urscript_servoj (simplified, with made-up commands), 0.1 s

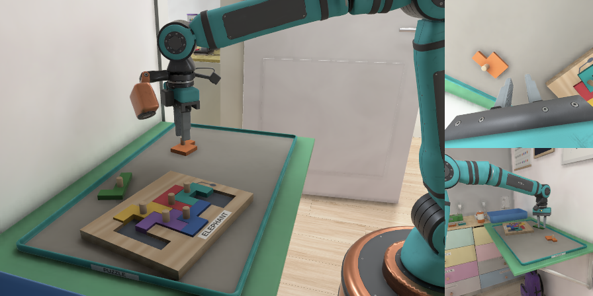R joints -2 11 95 1 74 -32, 757 32 82, 0 1 -100, -56 83 1, 27. Camera 579 888 416, 8 -91 -40, -100 -9 0
servoj([-0.0435, 0.1857, 1.6623, 0.0092, 1.2922, -0.5590])
rq_move(193)

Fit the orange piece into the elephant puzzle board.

servoj([0.0384, 0.2102, 1.6476, 0.0024, 1.2817, -0.6393])
